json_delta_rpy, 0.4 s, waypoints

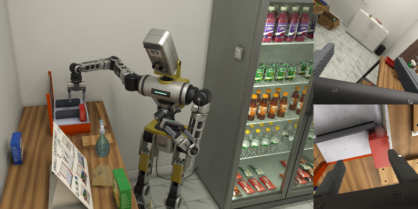R 162 -562 1058, 5 0 -100, -67 74 -3, 74. L 361 240 1134, 57 82 -6, 77 -50 40, 104. Base. Camera 1528 650 1849, -82 -39 -41, -45 89 4

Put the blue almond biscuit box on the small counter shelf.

{"right": {"position": {"x": 51.2, "y": -23.3, "z": 3.0}, "rotation": {"roll": -8.9, "pitch": 4.1, "yaw": -1.7}}, "left": {"position": {"x": 0.2, "y": -0.1, "z": -0.3}}}
